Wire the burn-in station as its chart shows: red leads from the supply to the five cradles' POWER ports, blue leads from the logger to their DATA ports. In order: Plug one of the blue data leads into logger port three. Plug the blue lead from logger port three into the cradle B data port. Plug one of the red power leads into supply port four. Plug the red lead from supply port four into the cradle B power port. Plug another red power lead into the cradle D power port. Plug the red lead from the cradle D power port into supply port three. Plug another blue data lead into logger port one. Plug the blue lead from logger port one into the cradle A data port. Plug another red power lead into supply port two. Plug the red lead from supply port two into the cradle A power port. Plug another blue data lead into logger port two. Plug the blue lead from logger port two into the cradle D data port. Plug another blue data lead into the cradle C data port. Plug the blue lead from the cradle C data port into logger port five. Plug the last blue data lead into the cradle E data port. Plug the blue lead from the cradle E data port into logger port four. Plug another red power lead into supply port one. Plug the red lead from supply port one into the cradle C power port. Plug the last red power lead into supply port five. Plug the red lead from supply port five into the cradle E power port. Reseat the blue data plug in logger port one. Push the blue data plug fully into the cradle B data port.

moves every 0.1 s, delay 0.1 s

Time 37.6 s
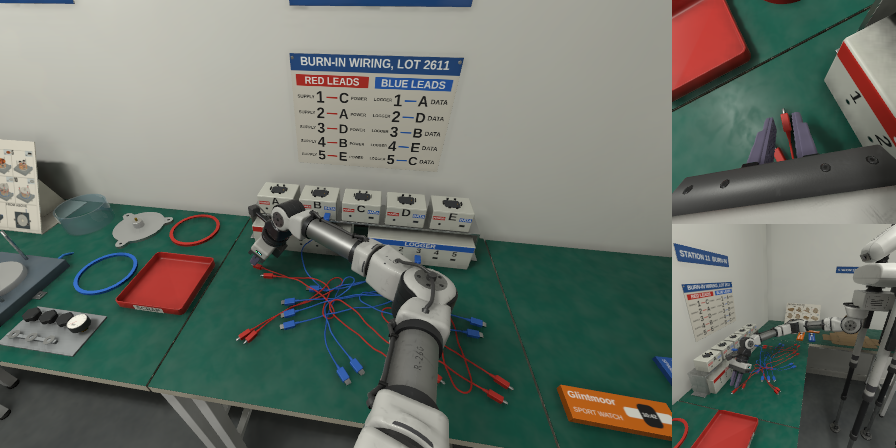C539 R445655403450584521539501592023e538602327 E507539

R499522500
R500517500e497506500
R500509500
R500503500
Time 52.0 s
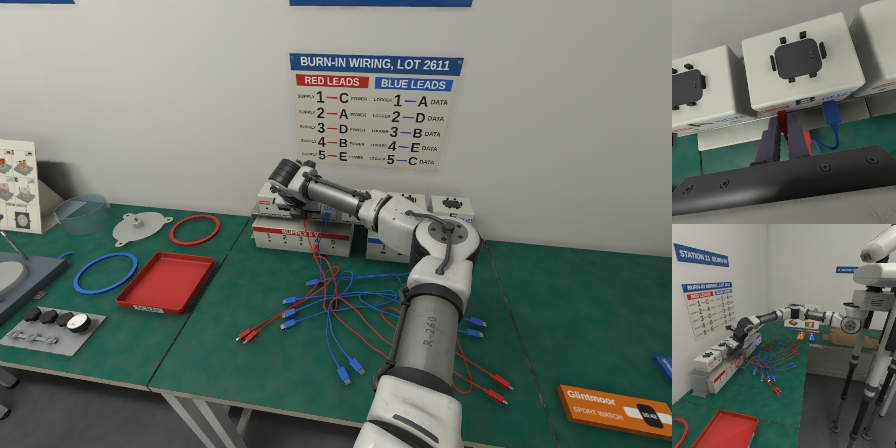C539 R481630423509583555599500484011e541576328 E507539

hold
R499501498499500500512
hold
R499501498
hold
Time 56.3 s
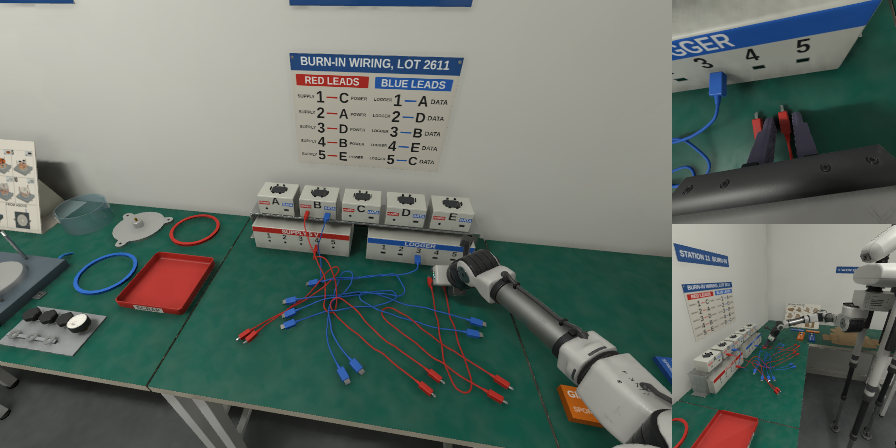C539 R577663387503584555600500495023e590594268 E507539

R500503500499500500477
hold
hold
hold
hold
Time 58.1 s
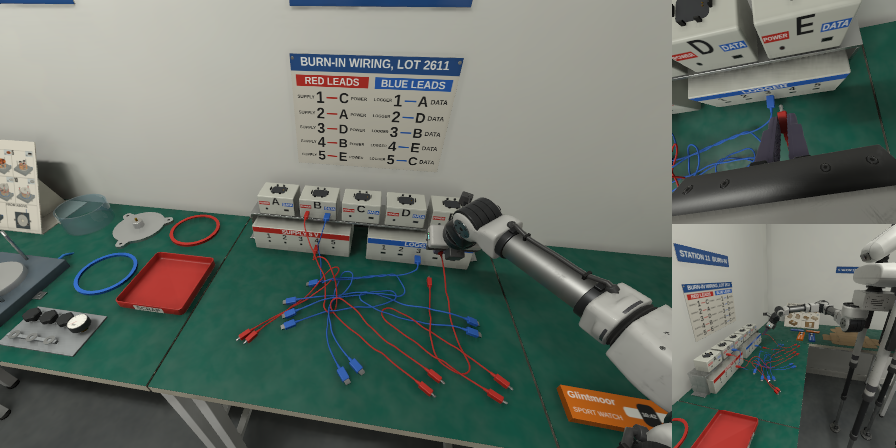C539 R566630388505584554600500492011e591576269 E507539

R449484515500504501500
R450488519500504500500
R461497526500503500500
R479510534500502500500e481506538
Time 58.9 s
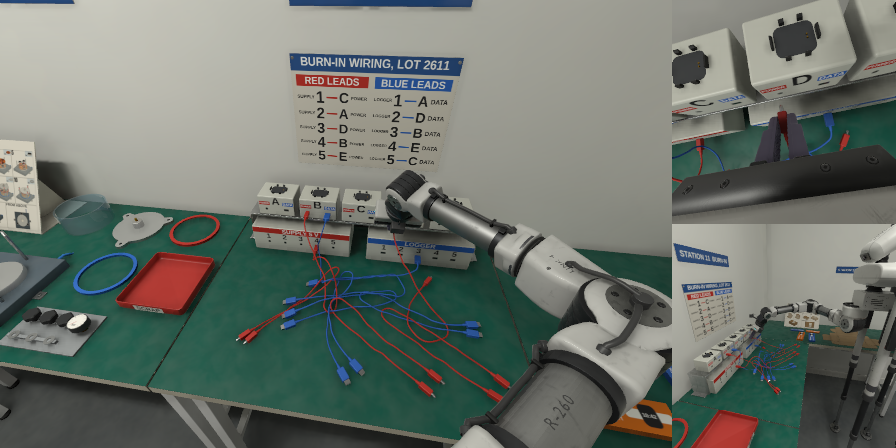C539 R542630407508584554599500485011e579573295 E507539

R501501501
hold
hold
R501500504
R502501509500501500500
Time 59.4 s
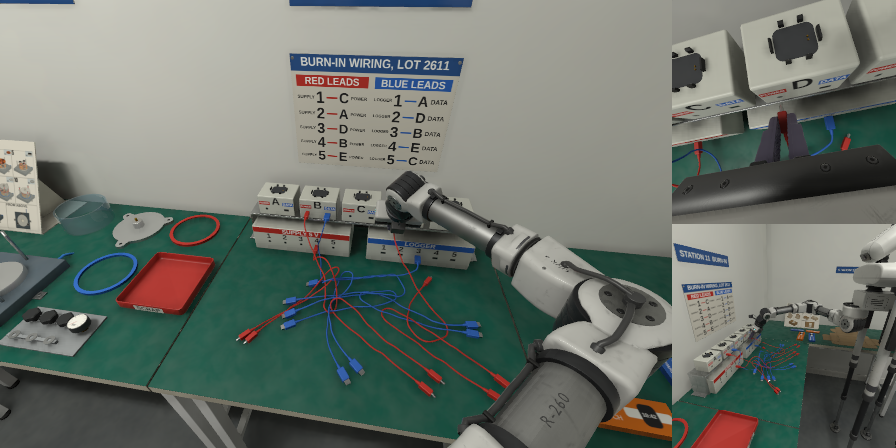C539 R542630408508584554599500485011e578574296 E507539

R502501511
R502501511
R502501511
R502501512
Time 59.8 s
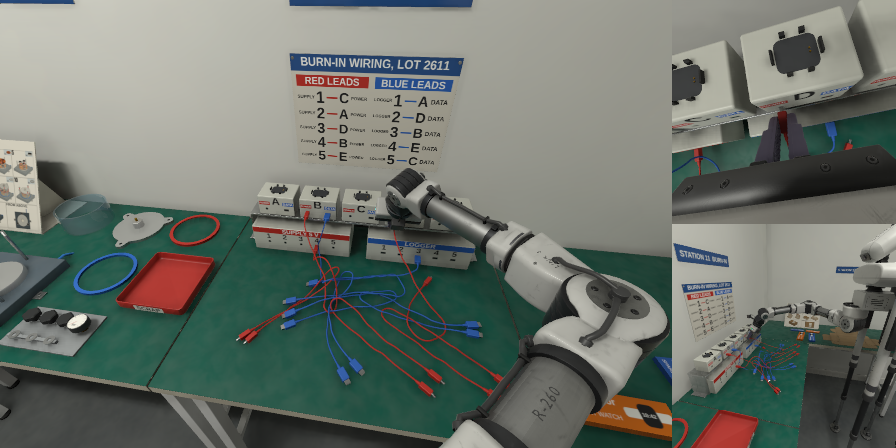C539 R543630412509584554599500484011e576575299 E507539

R502502510
hold
hold
R501501503
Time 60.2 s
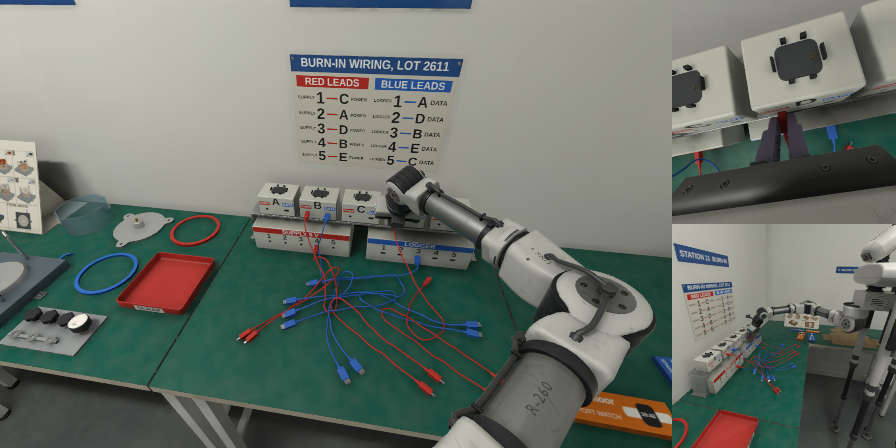C539 R543630414508585553599500484011e575576301 E507539

R500501499
R500501498e502496497
Re501496498
hold
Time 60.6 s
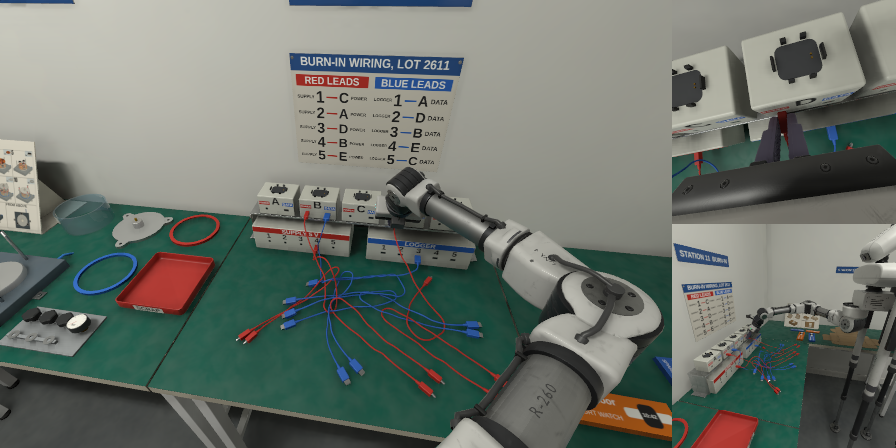C539 R543630413509584554599500484011e576575300 E507539

hold
R500500498499500500512
hold
hold
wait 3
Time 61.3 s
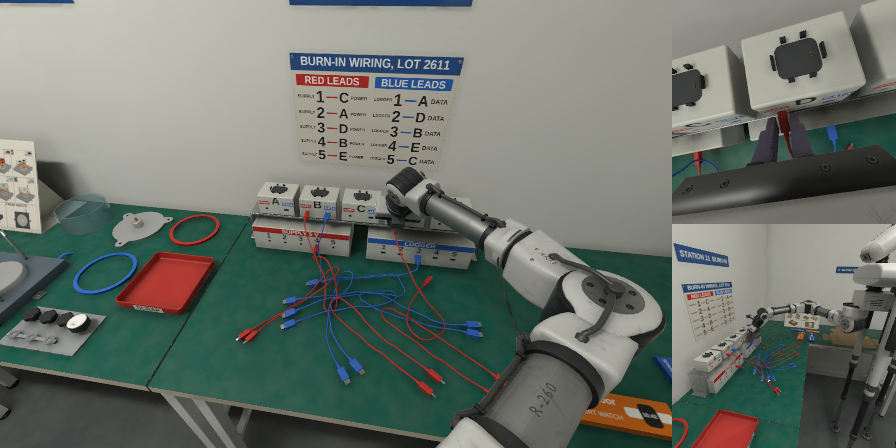C539 R543630413508584554599500484023e576574300 E507539

R500499499
R499496491
R498491480
R497485469
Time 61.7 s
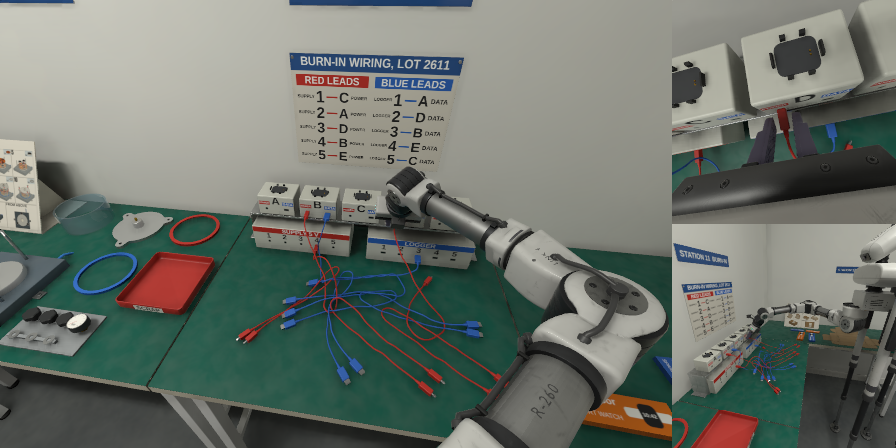C539 R543630412509584554599500484023e577574299 E507539

R500484462500503500500e516486472
R514494462500512500500e514487473
R529506467500521500500
R540519477499526501500
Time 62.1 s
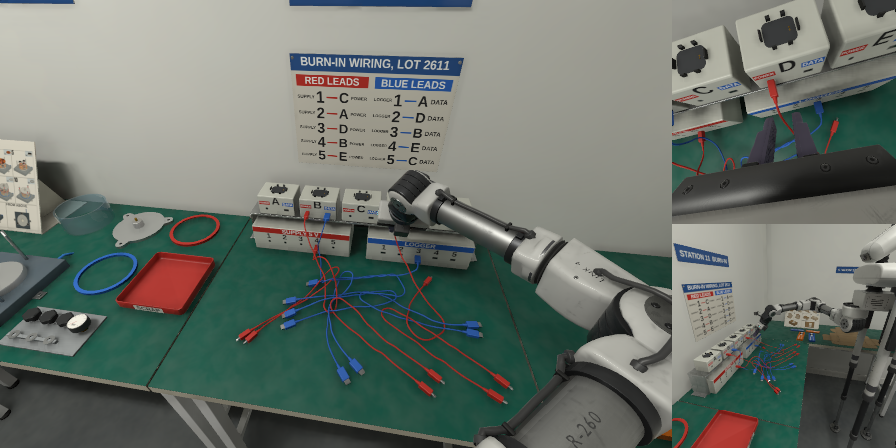C539 R544625397513584553597500477023e583569288 E507539

R543526487499528501500e504510495
R540535492499525500500e501513501
R532540494500521499500e500518503
R521545495500514500500e499525505
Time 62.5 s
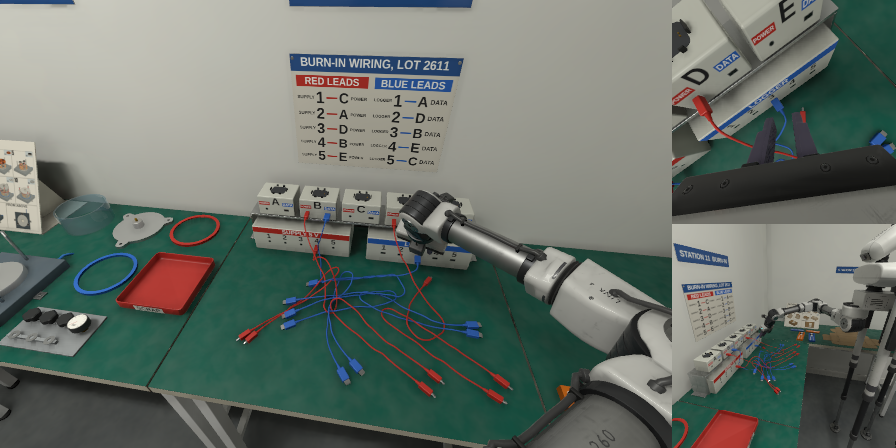C539 R561635390531584545582500443023e585573285 E507539

R511544497500507500500e499523505
R504535499500503500500
R501524500
R500511500
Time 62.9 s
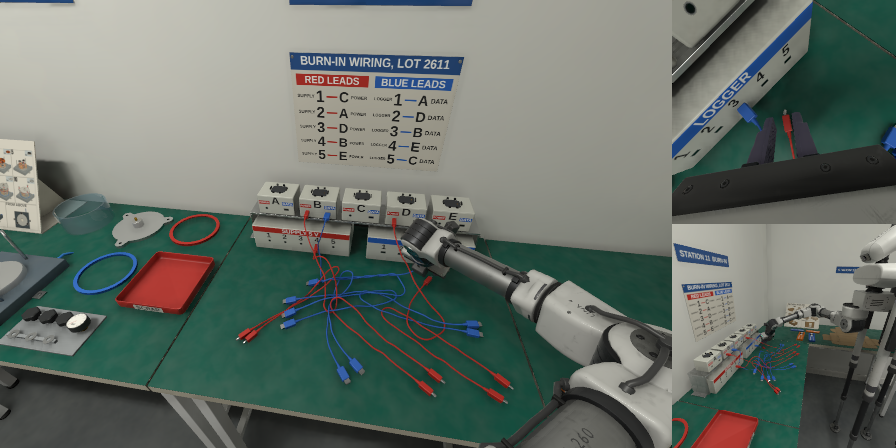C539 R567652388537584540573500432023e584581286 E507539

hold
hold
hold
hold
R500509501500499500494
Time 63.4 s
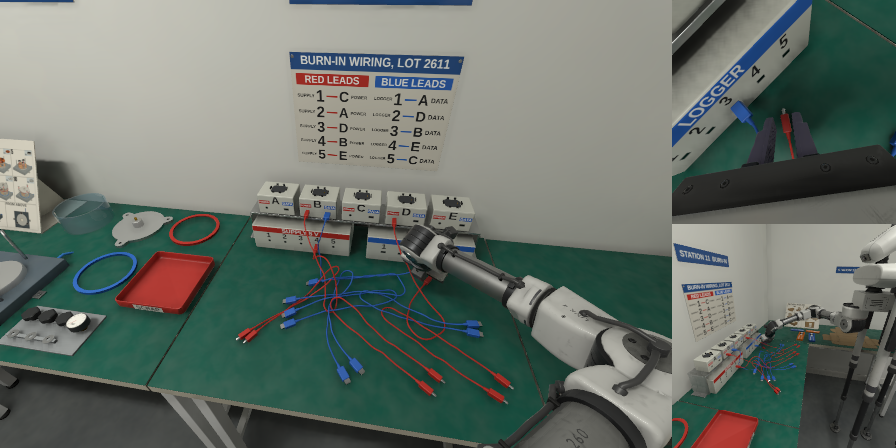C539 R567655388537584540573500432023e584583286 E507539

R499518501
R499520500
R500516500e498505503
R500509500e498502503
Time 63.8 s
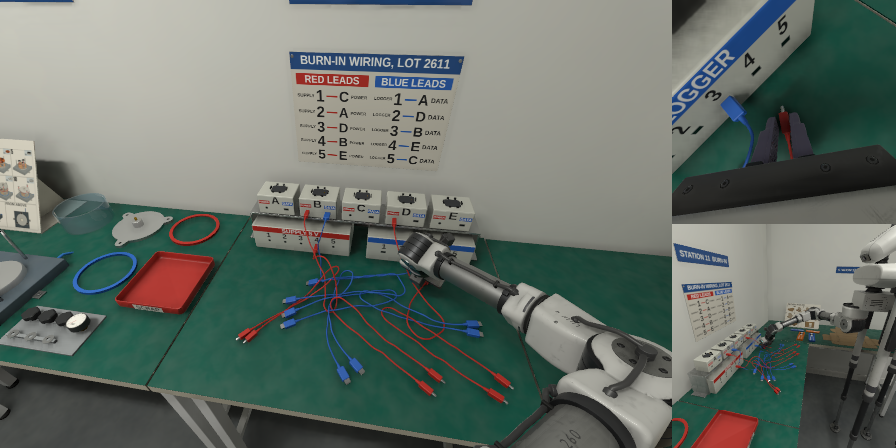C539 R567660388536584540574500433017e584587287 E507539

hold
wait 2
R500502500500500500483
hold
hold
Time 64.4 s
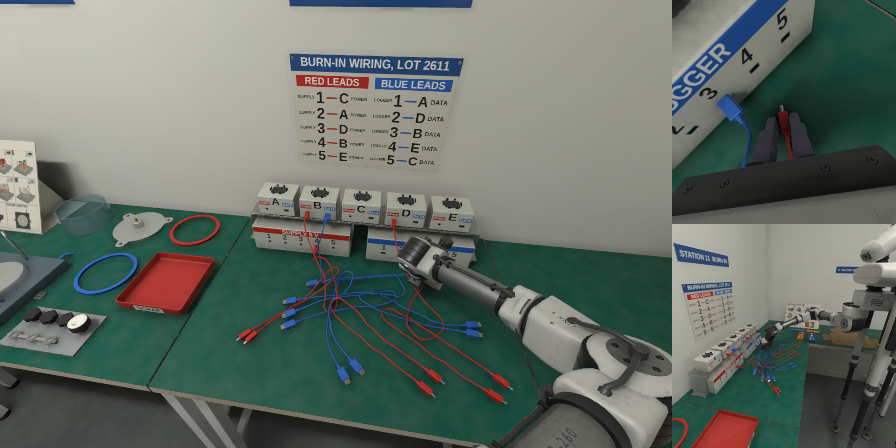C539 R567663389537584541574500433017e584588287 E507539

hold
hold
hold
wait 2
R500488498
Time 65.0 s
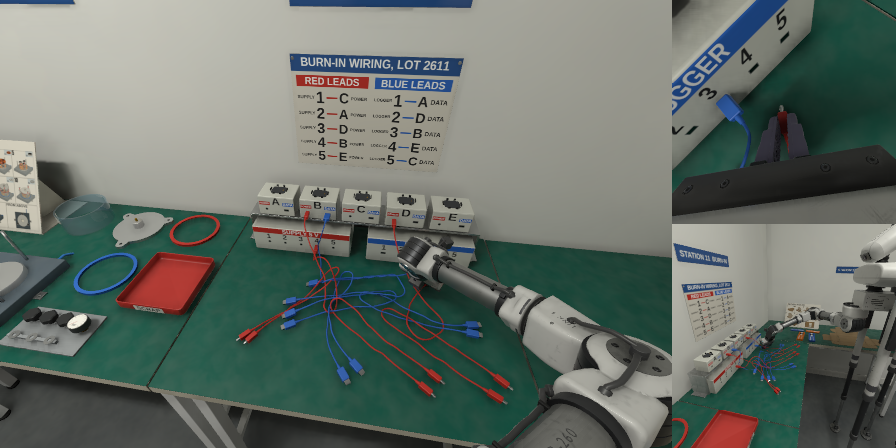C539 R567663389537584540574500433011e584588287 E507539

R499473496
R499457494e505474493
R496449493
R485446494499497500500
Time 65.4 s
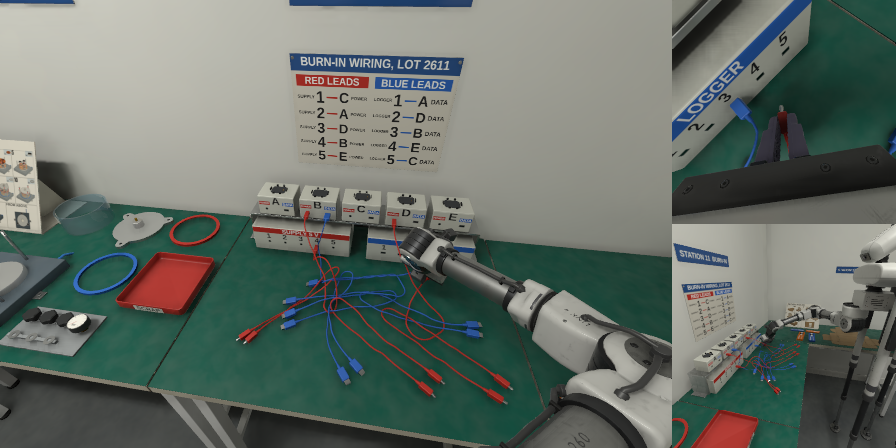C539 R567656387537584541574500433011e585582285 E507539

R472450495499495500500e498472501
R458461498500493500500e493476510
R448473501500491500500e490483516
R442484504500489500500e487491522
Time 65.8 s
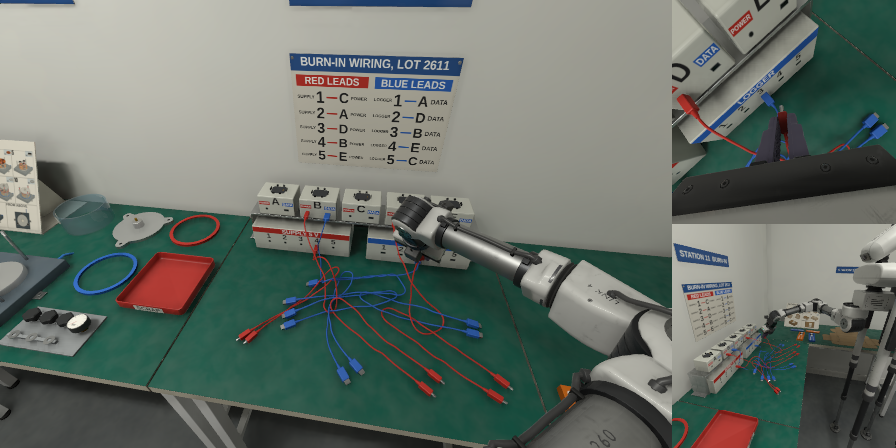C539 R559634385535584542577500436011e584571285 E507539

R440491506500489500500e484496527
R439497506500489500500e481500530
R438500506500489500500e479499530
R439501507500489500500e476499531
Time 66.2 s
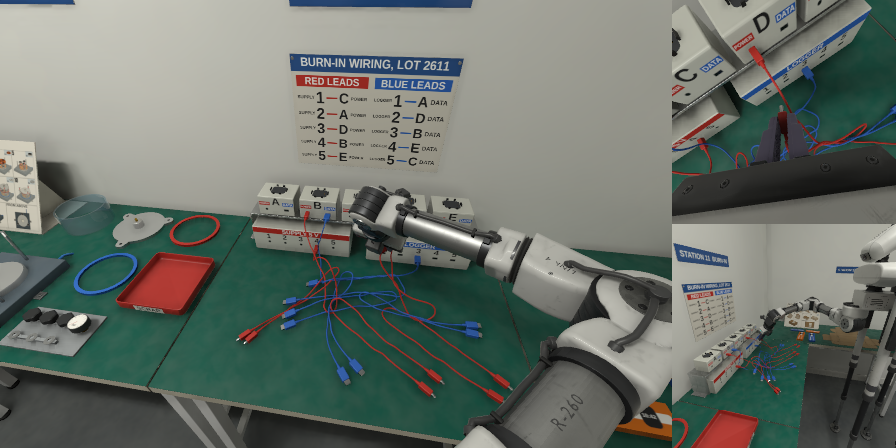C539 R531628387527584547587500451011e578568296 E507539

R439500507500489501500e474500531
R439500507500489501500
R439501507500489500500
R439503510500489500500e467504530
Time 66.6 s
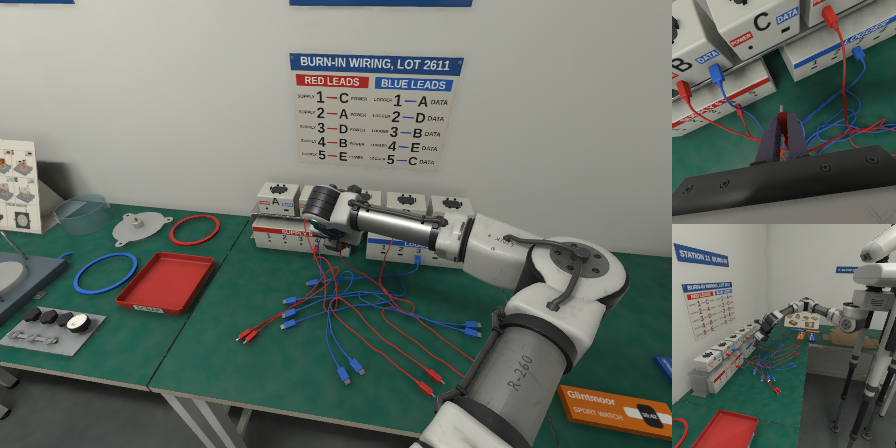C539 R505628390519584551594500465011e567568309 E507539

R441506514501489501500e464504529
R446512521501490501500e464510527
R455519528500491500500e463514525
R474527534500494500500
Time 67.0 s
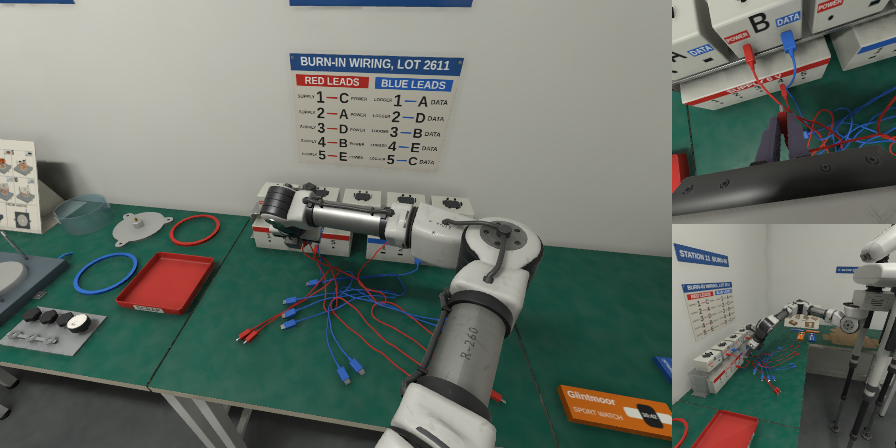C539 R481631396511584553598500480011e553571321 E507539

R492534535
R502538526
R502540514e493521503
R502535506e495516502
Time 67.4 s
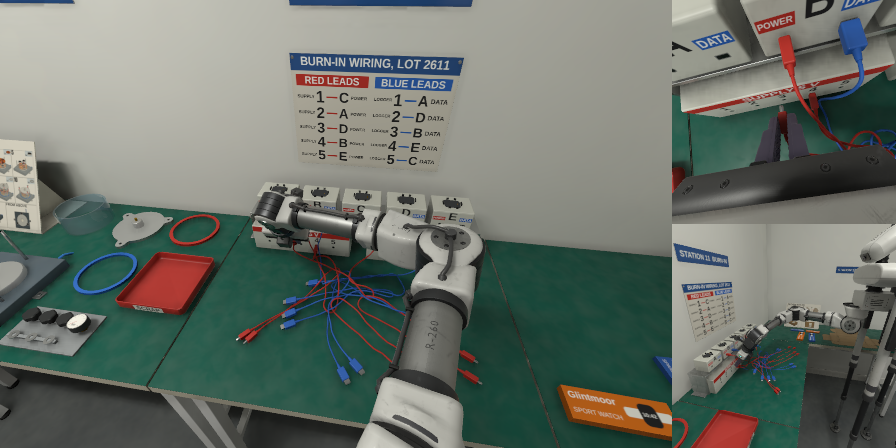C539 R474642409508584554599500485011e542580327 E507539

R501526502
R501515500
hold
hold
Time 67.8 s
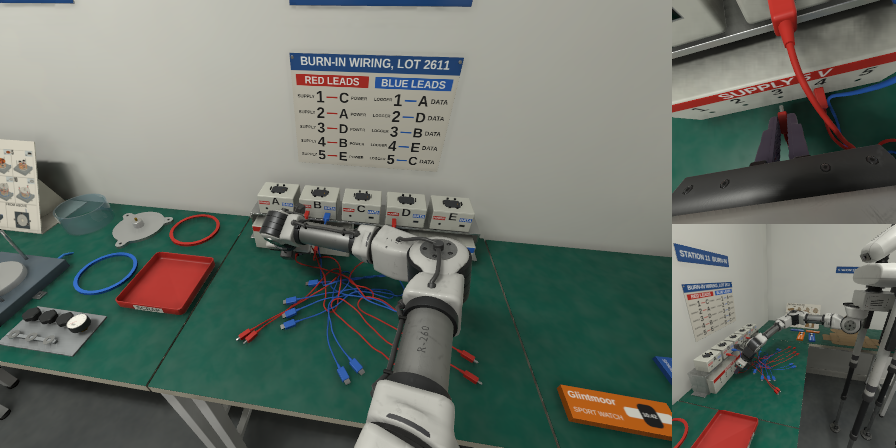C539 R474655411508584554599500485011e541586328 E507539

hold
R501499504
R502499509
R502499511
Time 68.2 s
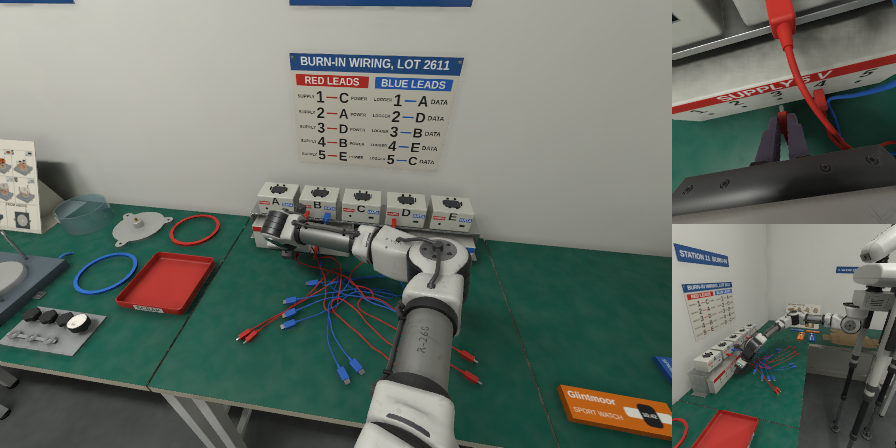C539 R475655412508584554599500485011e541586328 E507539

R502500511
R502501512
R502501513
R502501512
